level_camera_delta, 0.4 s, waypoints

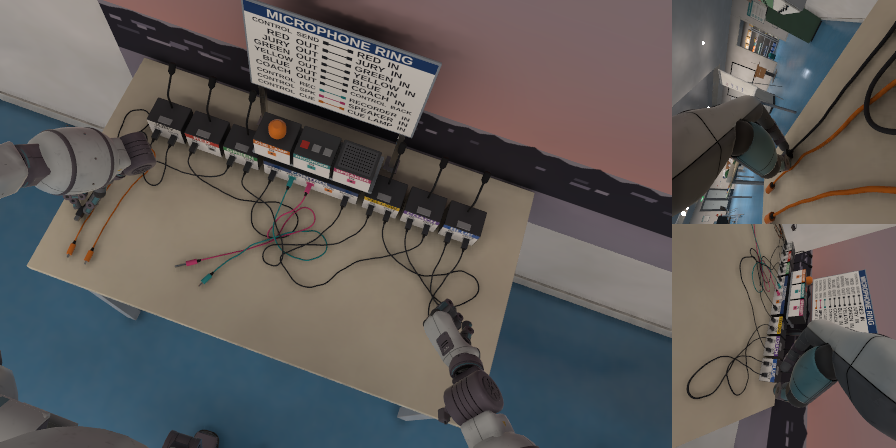R 361 1263 235, 54 70 46, -65 0 76, 11, tips 21 35 153, 23 80 155, 9 54 92. L -564 1453 556, -28 81 -52, 95 17 -26, 0, tips 17 -42 153, 24 -72 155, 9 -54 80. Base. Camera 1477, 7 94 34, 100 -7 0

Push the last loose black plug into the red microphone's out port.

R500500500500500500499t499500500i500500500m500500500 L504478502500475500499t505480494i503518493m500499499 B500500500
